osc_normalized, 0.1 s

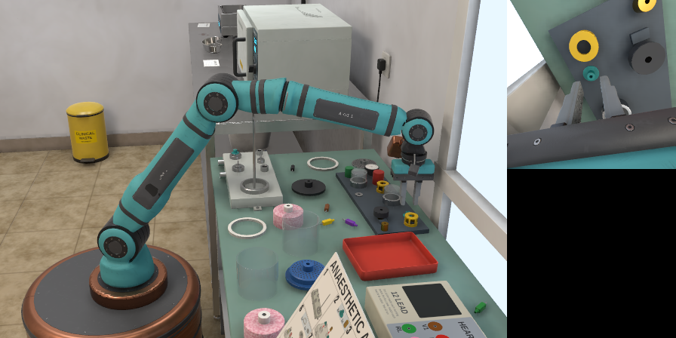R 949 -60 65, 0 0 -100, -99 -11 0, 25. Base. Camera 685 -1605 849, -11 90 -41, 99 11 -1

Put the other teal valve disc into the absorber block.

[0.000, 0.000, 0.000, 0.000, 0.000, 0.000, 0.54, 0.000, 0.000, 0.000]
